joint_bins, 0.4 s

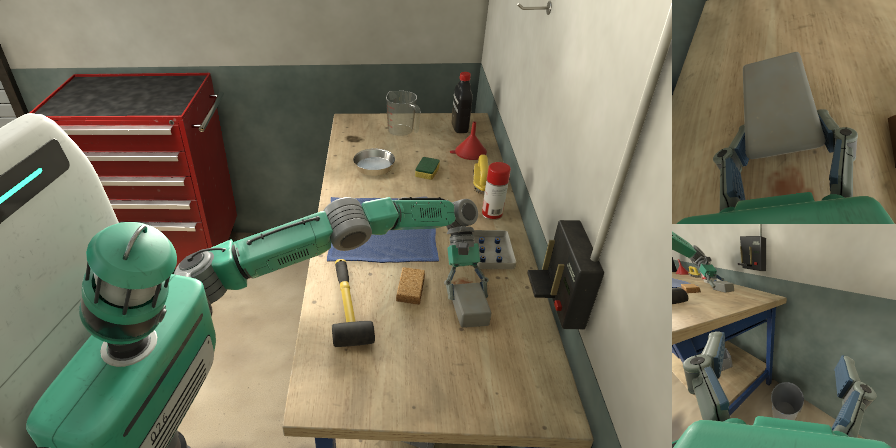R joints 130 85 37 143 -24 14 114, 434 -237 97, 71 69 -12, 68 -72 -12, 116. L joints 109 28 -29 38 62 -92 61, 632 536 27, 24 -68 -69, -95 -33 0, 75. Torso joints 228. Base. Camera 630 -529 1057, -25 76 -61, 96 28 -4

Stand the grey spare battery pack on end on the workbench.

129 128 128 128 129 128 127 255 133 124 121 134 128 131 128 143 128 128 128 128
